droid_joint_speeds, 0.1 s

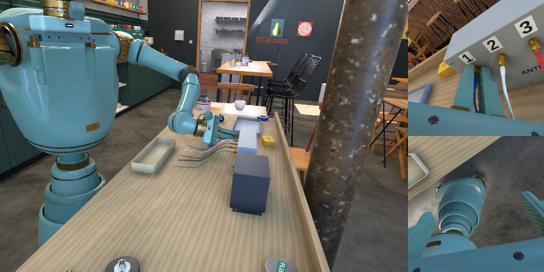R joints 125 53 -92 119 -109 124 -156, 385 -224 1161, 0 0 -100, 0 -100 0, 110. L joints 77 29 -106 90 41 -120 -73, 612 257 921, 78 58 -25, 21 -61 -76, 7. Torso joints 331. Base. Camera 947 -591 1255, -45 82 -35, 87 50 5

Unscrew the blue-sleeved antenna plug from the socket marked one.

[0.00, 0.01, 0.00, 0.00, 0.00, 0.00, -0.01, 0.00, -0.13, 0.55, 0.36, 0.54, -0.62, 1.02, 1.11, 0.96, 0.000, 0.000, 0.000, 0.00]
